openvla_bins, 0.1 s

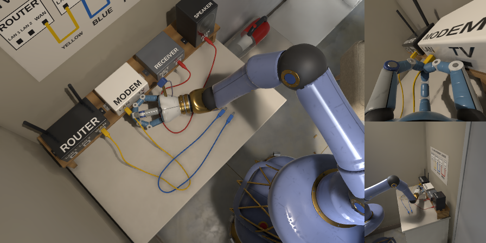R -152 -20 939, -98 20 6, 3 -13 99, 1, tips 0 -10 133, 5 2 129, -9 4 133. Camera 996, -1 -28 -96

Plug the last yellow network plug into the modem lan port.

130 130 127 128 128 128 0 128 128 128 128 128 128 128 128 128
